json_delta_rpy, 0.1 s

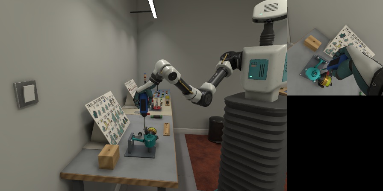R 604 -332 1061, -2 -1 -100, 70 -71 -1, 35, tips 16 23 124, 22 73 125, 4 73 126, -13 73 121, -28 69 109. Base. Camera 1112 338 1300, -59 -78 -21, -79 61 -2

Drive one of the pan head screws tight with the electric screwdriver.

{"arm": {"position": {"x": -0.2, "y": 0.0, "z": -1.7}, "grip": 0.21}}
